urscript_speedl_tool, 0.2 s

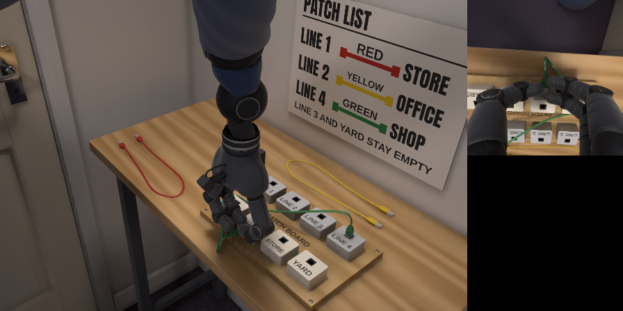R 14 564 605, 0 100 -1, -63 0 78, 4, tips 0 -15 159, 15 12 160, -15 11 160. Base. Camera 605, 0 55 83, 100 -1 0

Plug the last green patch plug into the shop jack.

speedl(in_tool([-0.004, -0.001, -0.003, 0.00, 0.00, 0.00]), a=5)
rq_move(255)
set_thumb([0.000, 0.004, -0.006])
set_index([0.000, 0.000, 0.000])
set_middle([0.000, 0.003, 0.005])
set_base([0.000, 0.000, 0.00])
